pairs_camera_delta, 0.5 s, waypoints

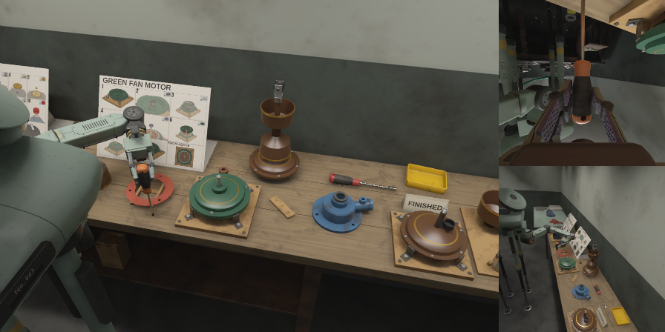R -313 31 1154, 30 76 -58, 95 -19 24, 32. Base. Camera 934, 1 -76 -65

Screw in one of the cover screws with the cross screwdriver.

position x=+1 y=+3 z=+0 rotation rx=+13.2 ry=-2.6 rz=+3.4 grip=-6 | base forward=+0 left=+0 turn_left=+0.0
